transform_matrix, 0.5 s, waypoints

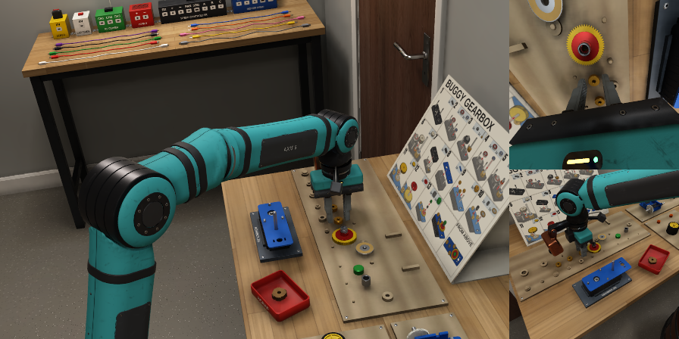R 738 -249 30, 0 0 -100, -48 88 0, 29. Camera -427 -597 928, 77 36 -53, 37 -93 -10
matrix: -0.875 -0.484 0.001 0.738 -0.484 0.875 -0.003 -0.249 0.001 -0.003 -1.000 0.030; gripper: 0.029

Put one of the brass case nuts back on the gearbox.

matrix: -0.875 -0.485 0.000 0.738 -0.485 0.875 -0.002 -0.249 0.001 -0.001 -1.000 0.021; gripper: 0.000
